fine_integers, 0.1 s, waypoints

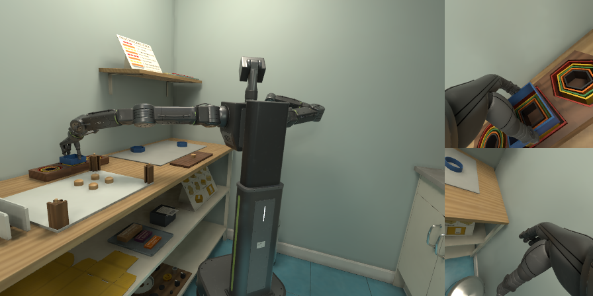R 405 -286 226, 0 0 -100, 100 0 0, 81, tips 13 -10 103, 18 89 104, 3 90 105, -11 90 102, -24 88 86. L 294 836 72, 7 -2 -100, -71 -71 -4, 76, tips 13 5 104, 20 -84 106, 5 -83 105, -9 -36 47, -18 -35 43. Base. Camera -1023 626 406, 89 -40 -22, -40 -92 6
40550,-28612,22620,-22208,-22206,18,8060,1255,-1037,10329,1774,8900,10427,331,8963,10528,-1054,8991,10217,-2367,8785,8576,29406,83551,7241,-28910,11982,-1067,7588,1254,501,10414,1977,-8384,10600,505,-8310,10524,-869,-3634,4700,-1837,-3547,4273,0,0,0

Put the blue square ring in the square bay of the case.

40579,-28589,22612,-22208,-22204,-1,8060,1252,-1034,10330,1776,8898,10428,330,8961,10529,-1056,8989,10218,-2367,8783,8577,29401,83485,6892,-28929,12033,-1044,6170,1256,-1069,10628,1895,-7948,10702,505,-7601,10603,-799,-3484,4715,-1780,-3455,4277,1,1,0
